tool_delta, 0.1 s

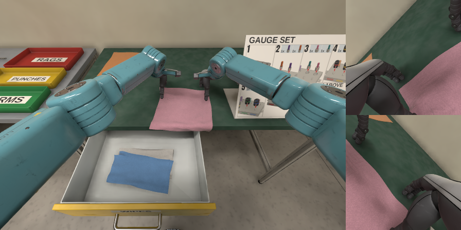R 146 445 542, 1 100 -4, -4 4 100, 86, tips 15 -4 125, 21 97 126, 4 98 125. L -47 445 555, 0 100 -5, -3 -5 -100, 88, tips 15 4 124, 21 -97 125, 4 -102 125. Base. Head 0 49. Camera 1312, 0 75 66, 100 0 0

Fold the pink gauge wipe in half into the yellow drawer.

R500497492499500501492t500504500i500495500m500496500 L500504493501500501487t501495500i500506500m500512500 B500500500
